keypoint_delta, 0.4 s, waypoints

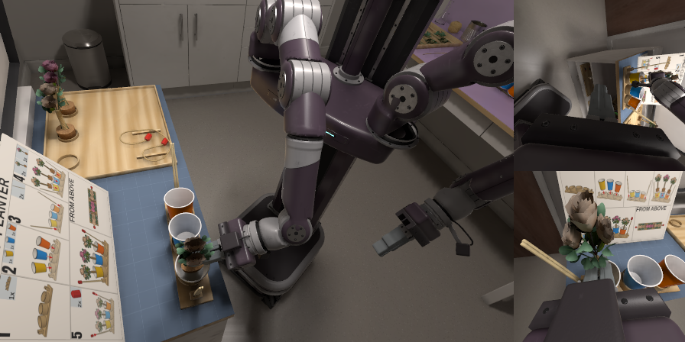R -39 611 273, -87 45 -18, -29 -20 93, 7. L 377 582 314, -65 70 -29, -74 -67 4, 0. Base. Camera 762, 11 75 66, 99 -15 0

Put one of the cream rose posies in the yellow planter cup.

R499508501498498505501500496 L500500501500499499500499499 B500500501
